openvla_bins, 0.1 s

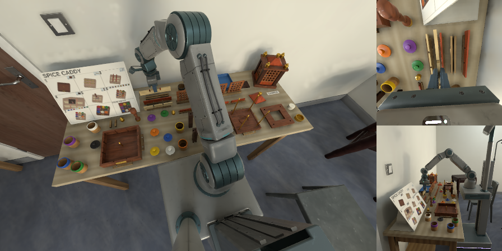R -197 -216 818, 0 49 87, -23 -85 48, 5. Base. Head -17 60. Camera 733, 0 -50 -87

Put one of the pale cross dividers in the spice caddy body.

126 142 114 128 128 128 0 128 128 128 128 128
